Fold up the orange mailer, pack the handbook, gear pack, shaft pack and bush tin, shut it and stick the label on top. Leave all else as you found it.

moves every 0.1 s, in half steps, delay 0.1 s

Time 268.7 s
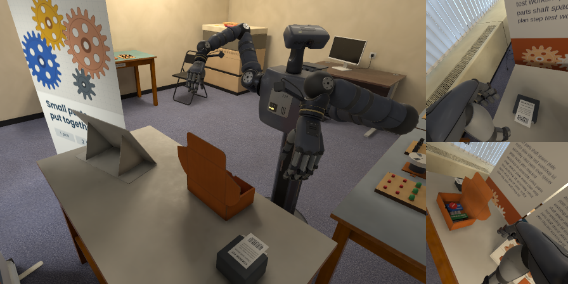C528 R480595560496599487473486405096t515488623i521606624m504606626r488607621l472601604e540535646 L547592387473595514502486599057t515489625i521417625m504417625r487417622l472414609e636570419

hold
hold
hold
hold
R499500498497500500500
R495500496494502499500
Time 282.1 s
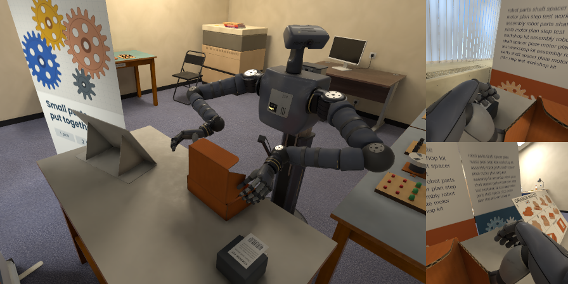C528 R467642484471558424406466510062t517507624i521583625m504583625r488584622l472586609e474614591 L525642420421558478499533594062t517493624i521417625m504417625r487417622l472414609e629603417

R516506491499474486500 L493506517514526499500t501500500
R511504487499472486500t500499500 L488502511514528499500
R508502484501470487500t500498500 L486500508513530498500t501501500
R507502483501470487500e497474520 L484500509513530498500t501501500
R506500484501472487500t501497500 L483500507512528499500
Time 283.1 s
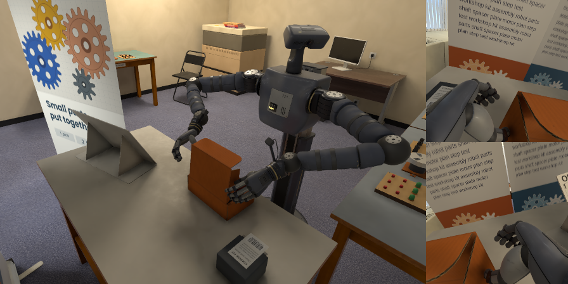C528 R473644476526561425409489460058t514511624i521583625m504583625r488584622l472586609e473604601 L518644427427560533549511587058t514490624i521417625m504417625r487417622l472414609e640596418

R507502483505472489500 L484502509509530496500
R507502483506472491500t503498501 L483502507508530494500t504502500
R507500483504470492500t503499501 L481500508508530494500t503501500
R504500482504472492500t503500501 L483500507507526493500
R500498490505484496500t503501500 L491500504504516495500t502499500
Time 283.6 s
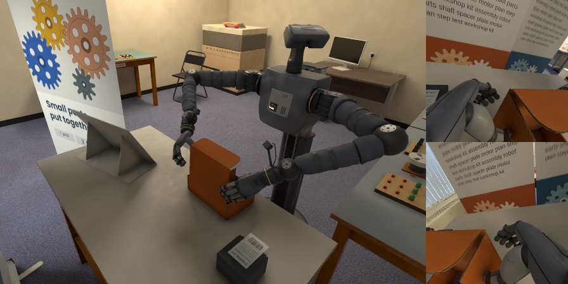C528 R476645472551560438423498436062t515507625i521583625m504583625r488584622l472586609e471591594 L514644430443560556571502570061t516492625i521417625m504417625r487417622l472414609e633586417

Rt503502500
Rt502503500 Lt502499500
Rt502503500 Lt501499500
Rt502501500i500499500r500499500l500499500 L498500501i500501500m500501500r500501500
R503500498t500505500i500495500m500495500r500495500l500495500 L497500502t500495500i500505500m500505500r500505500l500504500
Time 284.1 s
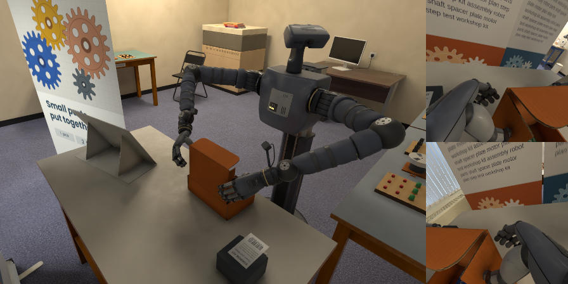C528 R477644472554561441426500432060t515509625i521583625m504583625r488584622l472586609e471583589 L513644431447560559574500567059t516491624i521417625m504417625r487417622l472414609e629581417

R508500494l500495500 L494500509t499495500
R511500492i500495500m500495500r500495500l500495500 L492500513t499495500i500505500m500505500r500505500l500504500
R512500489t501504500i500495500m500495500r500495500l500495500 L492500513t500495500i500505500m500505500r500505500l500504500
R511502487t501499500i500495500m500495500r500495500l500495500 L491500511t500501500i500505500m500505500r500505500l500504500
R509502489i500495500m500496500r500495500l500495500 L490502510i500504500m500505500r500505500l500504500
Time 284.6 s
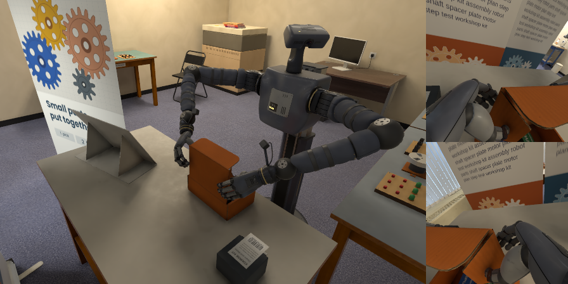C528 R479644470554561441426500432047t514514624i521576625m504576625r488577622l473578609e470584588 L512644433447560559574500567046t514485624i521424625m504424625r487424622l472420609e628581416

R509500489i500496500m500496500r500495500l500495500 L490502510i500504500m500505500r500505500l500504500
R506500488i500496500m500496500r500495500l500495500 L489500508i500504500m500505500r500505500l500504500
R506502488i500496500m500496500r500495500l500495500 L489500508i500504500m500505500r500505500l500504500
R506500488i500496500m500496500r500495500l500495500 L487500507i500504500m500505500r500505500l500504500
R505500489i500496500m500496500r500495500l500495500 L489500505t502499500i500504500m500505500r500505500l500505500
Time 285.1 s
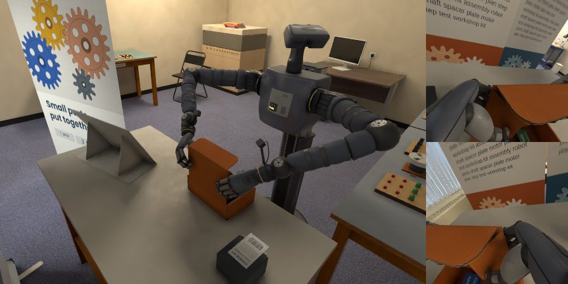C528 R481645467554561442426500432044t513511624i521569625m504570625r488569622l473570609e470586586 L509644435447560559574500567042t513488624i521430625m504432625r487432622l472426609e625583416

R505500489i500496500m500496500r500495500l500495500 L489500505i500504500m500505500r500505500l500505500
R505502489i500496500m500496500r500495500l500495500 L489502505i500504500m500505500r500505500l500505500
R505502489i500496500m500496500r500495500l500495500 L489502505i500504500m500505500r500505500l500505500
R502500489i500496500m500496500r500495500l500495500 L490500503i500504500m500505500r500505500l500506500
R500500490i500495500m500496500r500495500l500495500 L490500503i500504500m500501499r500506500l500506500
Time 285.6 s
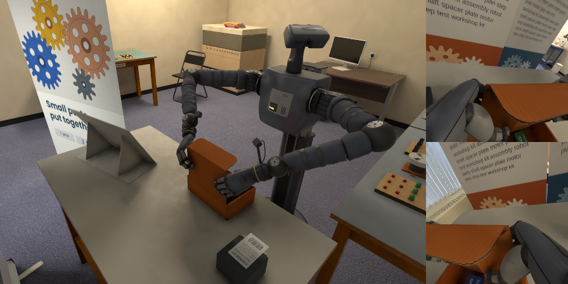C528 R482645464554561442426500432039t514511624i521564625m504564625r488562622l473563609e470587583 L507645437447560559574500567036t514488624i521436625m504438626r487439622l472433609e623584416

R499500491i500495500m500496500r500495500l500495500 L491500501i500504500r500506500l500506500
R499500491i500495500m500496500r500495500l500495500 L491500501i500504500m500498500r500506500l500506500
Ri500495500m500496500r500495500l500495500 Li500504500r500500499l500506500
R500500497i500495500m500495500r500495500l500496500 Li500505500l501506500
Ri500495500m499495500r500499500 Li500505500
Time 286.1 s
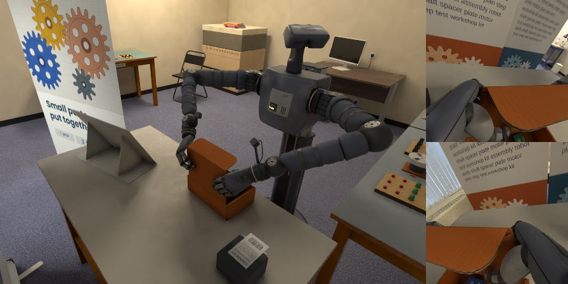C528 R481645462554561441426500432032t514510624i521556626m504558625r488554622l473555609e470587581 L505645437447560559574500567033t514488624i521442625m504439625r487445622l472444610e621584416

Ri500500499m499495500 Li500505500
Ri500501500m500495500 Lt501491500i500501500m500501500l500499500
Rt502514499i500497499m500500499r500499499l500498500 Lt502485499i500502498m500502499
Rt502519498i499493498m501500498r500498499 Lt502481498i500504497m500503498
Rt502522497i499491497m500498498l500498500 Li499507497m500503499r501501500
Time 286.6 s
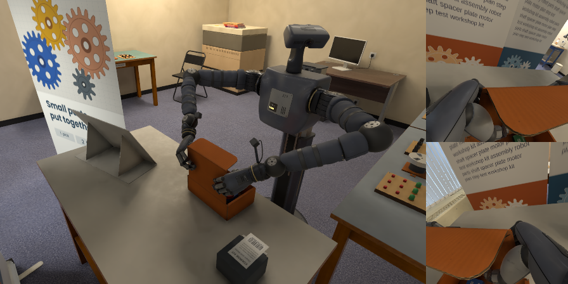C528 R482645462554561441426500432025t514514624i521554625m504554625r488553622l473552609e470587581 L505645437447560559574500567024t515482624i521445625m504440625r487443621l473445610e621584416

Rt501514498i499491497l500498500 Lt500488498i499510497m500505499l500502500
Rt500510498i499488496m500495499l500497500 Lt500493499i499510498l500503500
Rt499507499 Li500507499l500504500
Rt499505499i500491497m500496500 Lt499499501i500504500m500501501l500504500
Lt499498500m500502501
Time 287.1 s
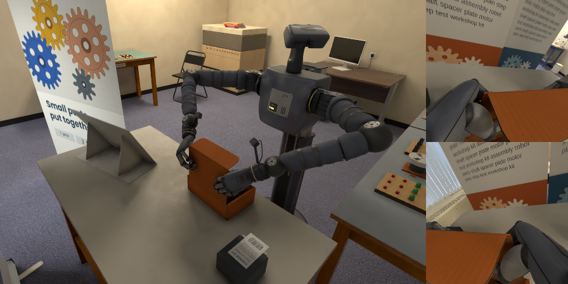C528 R482645462554561441426500433007t515527623i520548624m504549624r488552621l472549609e470587581 L505645437447560559574500567010t515473623i521451625m504446623r488444621l472448610e621584416

Rt500506499 Lt499496500i500505499m500503501
Lt499494499i500505498m500504500
Rt499507499 Li500505498
Rt499510499m500496500 Lt500493499m500502500
L498502501t500492499
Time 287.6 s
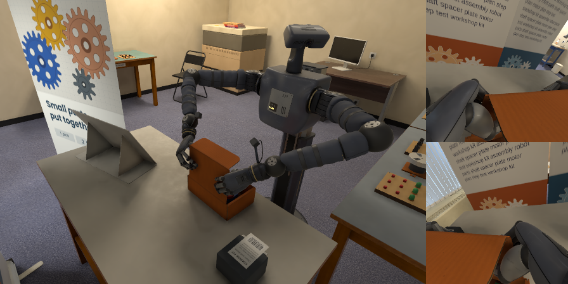C528 R482645462554561441426500433007t515526624i522546624m504548624r488552621l473549609e470587581 L505644437447560559574500567008t514474624i521454624m504450625r488444621l472451610e621584416

Lt500490498i499505498m500501500
Lt500489497m500502499
Rm501496498 Lt500487497i499506498
Lt500486496i499507497m500502499
Rt500516495i498490496m501494496r500499500 Lt501476493i498513494m500504498r500501499
Rt500523493i498487494m501492495 Lt503467487i497518490m501507496r500503499
Rr500498499 Li497519490e509516499
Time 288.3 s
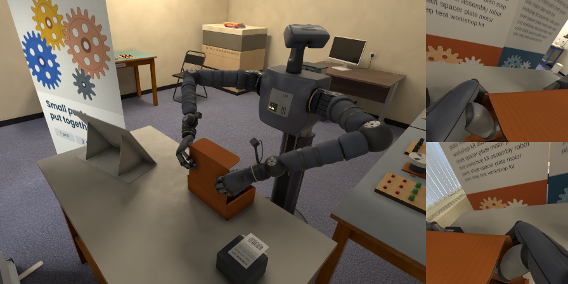C528 R482645462554561441426500433005t514527624i521547624m503547625r488551621l473549609e470587581 L505645437447560559574500567005t515472624i522453625m504452624r488445621l472451610e621584416

Rt501524493m502491495 Lt503466486m501509496r500501500
Rt502527491i500485493m503490494r500498499 Lr500501500l500501499e509522499
Rt503531489i500483491m503489493 Ll501502499
Rt503533487i499481490m503487492 Le509526499
Le513528501
